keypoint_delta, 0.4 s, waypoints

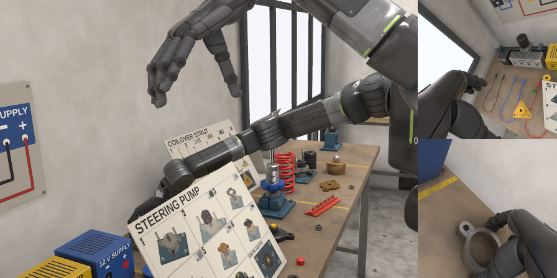R -207 547 1088, 0 100 0, -95 0 31, 91, tips 15 -6 125, 24 100 126, 7 100 126, -10 40 66, -22 39 60. L -19 65 563, 0 100 0, 93 0 36, 96, tips 15 12 123, 21 -106 124, 4 -106 125, -13 -107 122, -28 -104 102. Base. Camera 567, -1 23 97, 100 5 0

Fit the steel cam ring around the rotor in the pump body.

R500502499490500505511500498t500508500i500492500m500493500r500500500l500500500 L500500500500500500500500500 B500500500
